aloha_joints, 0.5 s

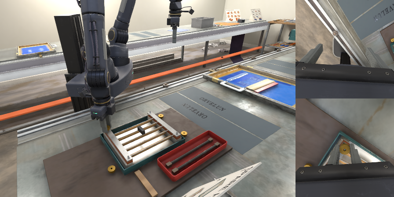R joints 36 21 -36 126 16 19 108, 174 -475 73, 0 0 -100, 17 99 0, 24. L joints -33 27 -6 88 -16 75 34, 442 57 330, 0 0 -100, 0 -100 0, 110. Torso joints 590. Base. Camera 440 -1064 544, -13 87 -48, 99 13 -3
[-0.583, 0.474, -0.097, 1.533, -0.272, 1.316, 0.585, 1.00, 0.627, 0.368, -0.628, 2.197, 0.274, 0.325, 1.879, 0.22, 0.590, 0.000, 0.000, 0.000]

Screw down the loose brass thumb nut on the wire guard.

[-0.583, 0.474, -0.097, 1.533, -0.272, 1.316, 0.585, 1.00, 0.616, 0.371, -0.638, 2.195, 0.276, 0.329, 1.900, 0.37, 0.590, 0.000, 0.000, 0.000]
